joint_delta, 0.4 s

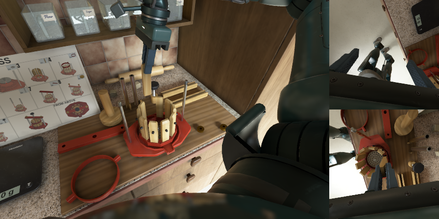R joints 133 57 -121 103 -59 81 140, 443 -255 1185, 6 22 -97, 98 -18 2, 10. L joints 134 71 -94 127 -55 111 -78, 282 281 1244, 0 0 -100, 65 -76 0, 110. Torso joints 480. Base. Head -38 45. Camera 94 -50 1411, 56 -44 -70, -61 -79 0

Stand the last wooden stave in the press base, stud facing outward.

R453512457538450421504490 L501500500500501501500500
